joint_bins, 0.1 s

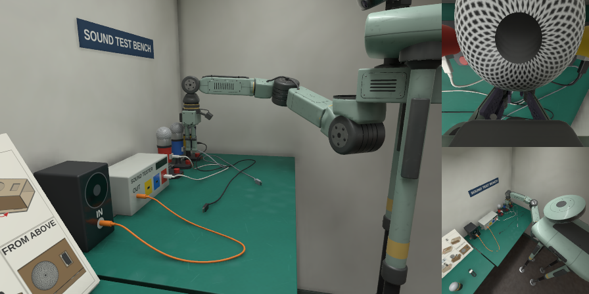R joints 45 108 -92 73 107 -92 13, 832 -77 890, 2 0 -100, 26 -97 1, 11. Torso joints 578. Base. Camera 169 897 1145, 47 -86 -22, -88 -48 -1

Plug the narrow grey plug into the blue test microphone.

126 128 128 125 128 127 127 1 128 128 128 128
